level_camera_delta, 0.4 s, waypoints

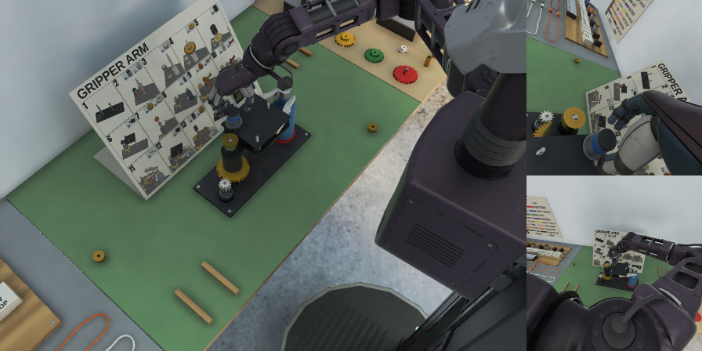R -63 814 671, -3 100 -1, -98 -3 -17, 40, tips 13 13 104, 20 66 105, 5 66 105, -8 34 56, -18 33 50. Base. Camera 1022, 0 85 53, 100 0 0

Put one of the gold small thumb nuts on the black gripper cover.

R460467473500500500500i500500500m500500500r500500500l500499501 B500500500
